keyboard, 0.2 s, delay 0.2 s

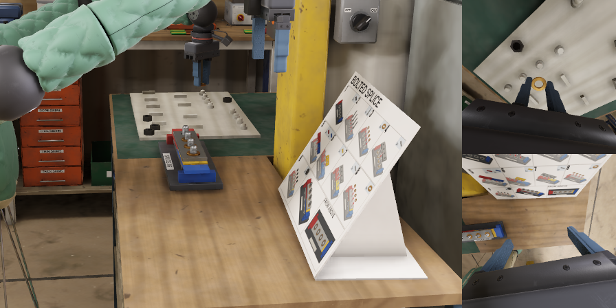R 73 250 1338, 0 100 0, 28 0 -96, 110. L -75 506 2306, 0 100 0, -64 0 -77, 28. Camera 581, 1 30 95, 100 -3 0

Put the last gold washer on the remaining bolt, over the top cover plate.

L> a1 r4 s47 x28
